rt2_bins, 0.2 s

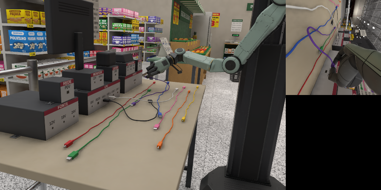R 26 -684 75, 2 -81 -59, 100 -2 7, 2, tips 22 40 129, 24 69 131, 8 54 75, -14 52 67. Base. Camera 1423 -267 341, -92 -29 -25, -31 95 4

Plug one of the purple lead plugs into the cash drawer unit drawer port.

0 135 111 118 127 129 136 254 128 128 128 128 128 128 128 128 128 128 128 128 128 128 128
